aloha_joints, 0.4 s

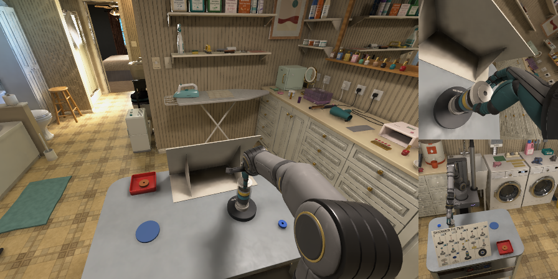R joints 54 13 45 106 -28 31 27, 525 -115 1027, 0 0 -100, 93 -36 0, 49, tips 14 9 105, 18 70 105, 4 71 105. Torso joints 542. Base. Camera 27 139 1538, 84 -19 -51, -22 -98 0
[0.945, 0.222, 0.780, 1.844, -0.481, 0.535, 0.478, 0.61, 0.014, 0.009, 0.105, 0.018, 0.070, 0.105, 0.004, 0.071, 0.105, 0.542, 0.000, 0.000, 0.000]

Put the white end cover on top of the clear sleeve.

[0.903, 0.248, 0.736, 1.883, -0.552, 0.479, 0.545, 0.42, 0.015, 0.024, 0.103, 0.018, 0.060, 0.104, 0.004, 0.066, 0.104, 0.542, 0.000, 0.000, 0.000]
